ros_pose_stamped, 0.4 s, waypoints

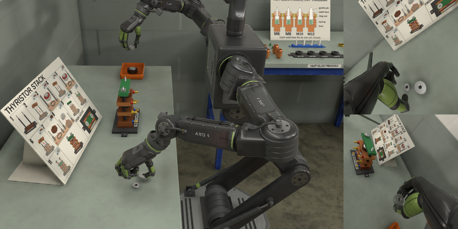R 424 -276 226, 5 -5 -100, 81 59 1, 25, tips 16 26 125, 21 67 126, 4 65 126, -12 59 122, -27 61 110. L 368 400 40, 0 0 -100, -100 0 0, 34, tips 16 -12 113, 15 -80 113, 6 -43 75, -10 -40 66, -21 -40 59. Base. Camera 290 1220 755, -3 -86 -51, -100 3 2
right_pose: {position: {x: 0.4243, y: -0.2765, z: 0.2259}, orientation: {x: 0.451, y: 0.892, z: -0.013, w: 0.032}}
right_gripper: {position: 0.0252}
right_thumb: {thumb_x: 0.0156, thumb_y: 0.0255, thumb_z: 0.1248}
right_index: {index_x: 0.0210, index_y: 0.0665, index_z: 0.1256}
right_middle: {middle_x: 0.0040, middle_y: 0.0649, middle_z: 0.1256}
right_ring: {ring_x: -0.0122, ring_y: 0.0590, ring_z: 0.1219}
right_little: {little_x: -0.0272, little_y: 0.0611, little_z: 0.1096}
left_pose: {position: {x: 0.3679, y: 0.3999, z: 0.0405}, orientation: {x: 0.708, y: -0.706, z: -0.002, w: 0.001}}
left_gripper: {position: 0.0341}
left_thumb: {thumb_x: 0.0156, thumb_y: -0.0124, thumb_z: 0.1134}
left_index: {index_x: 0.0154, index_y: -0.0799, index_z: 0.1126}
left_middle: {middle_x: 0.0059, middle_y: -0.0431, middle_z: 0.0749}
left_ring: {ring_x: -0.0099, ring_y: -0.0404, ring_z: 0.0658}
left_little: {little_x: -0.0213, little_y: -0.0396, little_z: 0.0593}
base: {forward: 0.0000, left: 0.0000, turn_left: 0.000}

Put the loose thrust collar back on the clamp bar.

right_pose: {position: {x: 0.4241, y: -0.2764, z: 0.2262}, orientation: {x: 0.451, y: 0.892, z: -0.012, w: 0.031}}
right_gripper: {position: 0.0103}
right_thumb: {thumb_x: 0.0192, thumb_y: 0.0545, thumb_z: 0.1147}
right_index: {index_x: 0.0196, index_y: 0.0450, index_z: 0.1177}
right_middle: {middle_x: 0.0050, middle_y: 0.0576, middle_z: 0.1224}
right_ring: {ring_x: -0.0123, ring_y: 0.0599, ring_z: 0.1219}
right_little: {little_x: -0.0280, little_y: 0.0616, little_z: 0.1096}
left_pose: {position: {x: 0.3675, y: 0.4007, z: 0.0362}, orientation: {x: 0.708, y: -0.706, z: -0.001, w: 0.001}}
left_gripper: {position: 0.0219}
left_thumb: {thumb_x: 0.0170, thumb_y: -0.0227, thumb_z: 0.1064}
left_index: {index_x: 0.0170, index_y: -0.0705, index_z: 0.1077}
left_middle: {middle_x: 0.0059, middle_y: -0.0431, middle_z: 0.0739}
left_ring: {ring_x: -0.0099, ring_y: -0.0404, ring_z: 0.0668}
left_little: {little_x: -0.0219, little_y: -0.0397, little_z: 0.0589}
